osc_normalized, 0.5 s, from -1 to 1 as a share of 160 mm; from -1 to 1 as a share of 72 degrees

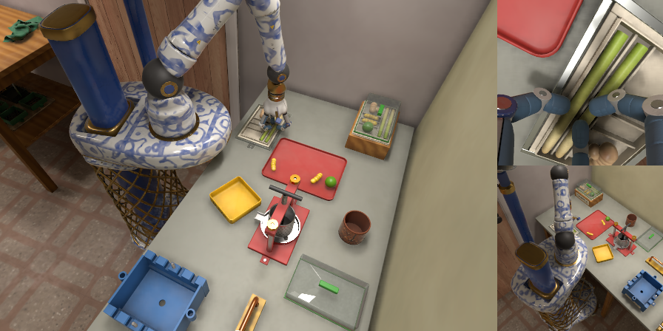R 354 219 16, 0 0 -100, -97 25 0, 22, tips 0 -20 133, 16 10 132, -16 10 132. Base. Camera 446 -669 882, -13 61 -78, 98 21 0

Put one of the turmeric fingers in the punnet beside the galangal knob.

[-0.002, -0.012, 0.150, 0.000, 0.000, -0.014, 0.68, 0.000, 0.000, 0.000, 0.006, 0.002, 0.006, 0.000, 0.000, 0.000, 0.000, 0.000, 0.000]
